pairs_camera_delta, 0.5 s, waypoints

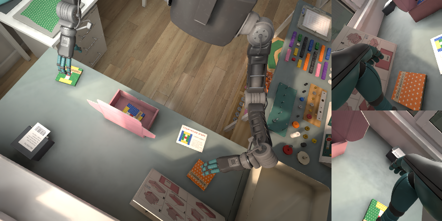R -437 -230 946, -15 40 90, -23 88 -42, 96, tips 15 -22 117, 21 116 118, 4 116 119, -12 117 116. L 231 257 892, -22 52 83, 97 2 25, 96, tips 15 24 116, 21 -118 117, 4 -118 118, -12 -119 114. Base. Camera 1814, 13 -34 -93

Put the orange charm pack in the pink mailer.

R: position x=+0 y=+0 z=+0 rotation rx=+0.1 ry=-0.1 rz=-0.1 index index_x=+0 index_y=+0 index_z=+0 middle middle_x=+0 middle_y=+0 middle_z=+0 ring ring_x=+0 ring_y=+0 ring_z=+0 | L: position x=-15 y=+54 z=+32 rotation rx=-12.5 ry=+13.0 rz=+29.8 thumb thumb_x=-1 thumb_y=+0 thumb_z=+1 index index_x=+0 index_y=+1 index_z=+1 middle middle_x=+0 middle_y=+1 middle_z=+0 ring ring_x=+0 ring_y=+0 ring_z=+0 | base forward=+0 left=+0 turn_left=+0.0
